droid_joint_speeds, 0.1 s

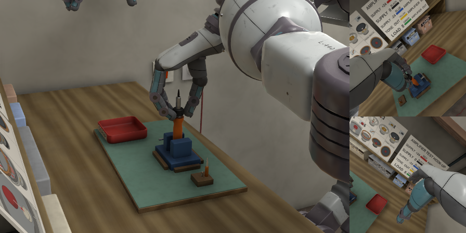R joints 55 136 -24 132 107 -31 29, 535 -451 314, 0 0 -100, 100 0 0, 119, tips 21 -14 152, 30 130 154, 6 130 155. L joints 114 10 -86 130 45 -100 89, 487 -204 127, 0 0 -100, -92 39 0, 16, tips 21 -39 153, 34 -76 154, 9 -75 155. Torso joints 292. Camera 963 510 451, -51 -78 -37, -84 54 2

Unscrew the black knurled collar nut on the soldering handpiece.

[0.02, -0.02, -0.02, -0.01, 0.01, -0.01, -0.03, 0.00, 0.000, 0.000, 0.000, 0.000, 0.000, 0.000, 0.000, 0.000, 0.000, 0.11, 0.41, -0.01, -0.11, 0.56, 1.41, -1.89, 0.85, -0.003, 0.013, 0.003, 0.002, -0.010, 0.002, -0.001, -0.011, 0.005, -0.002]
